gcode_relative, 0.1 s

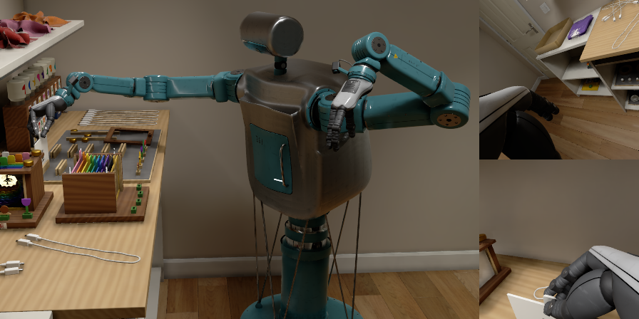R 747 -382 130, 34 62 -71, 86 -50 -2, 0, tips 15 37 125, 25 53 126, 7 53 126. L 297 469 246, 0 0 -100, -91 -42 0, 96, tips 15 12 123, 21 -106 124, 4 -106 125. Base. Camera 1285 1536 638, -53 -80 -30, -84 55 1

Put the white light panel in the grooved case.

T1 G91 G1 X-0.1 Y-0.1 Z8.8 A0.0 B0.0 C0.0 S0.0
T1 M100 (thumb) -0.1 4.8 -2.7
T1 M100 (index) -1.5 -1.7 -2.4
T1 M100 (middle) -0.9 -2.7 -1.6
